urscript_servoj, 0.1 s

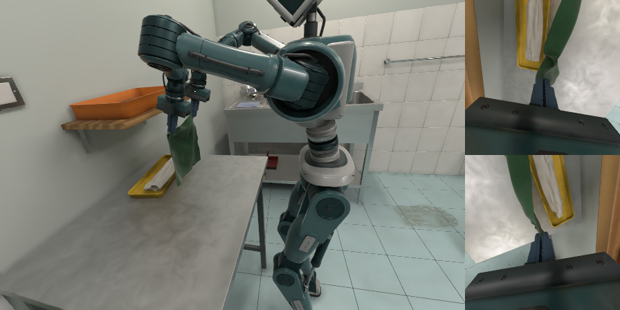R joints 125 25 -126 101 100 -58 -20, 515 -105 1101, 33 1 -94, 94 -1 33, 2. L joints 114 27 -113 101 90 -68 -17, 516 92 1092, 34 0 -94, -94 0 -34, 2. Torso joints 473. Base. Camera 55 773 1330, 29 -86 -42, -96 -27 -10
servoj([2.1845, 0.4284, -2.1988, 1.7712, 1.7471, -1.0202, -0.3518]) # right
rq_move(250) # right
servoj([1.9968, 0.4661, -1.9798, 1.7558, 1.5732, -1.1928, -0.2935]) # left
rq_move(250) # left
set_torso([0.473])
set_base([0.000, 0.000, 0.0000])

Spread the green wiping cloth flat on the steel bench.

servoj([2.1753, 0.4313, -2.2155, 1.8181, 1.7229, -0.9980, -0.3067]) # right
rq_move(251) # right
servoj([1.9758, 0.4696, -1.9954, 1.7843, 1.5636, -1.1807, -0.2687]) # left
rq_move(253) # left
set_base([0.000, 0.000, 0.0001])
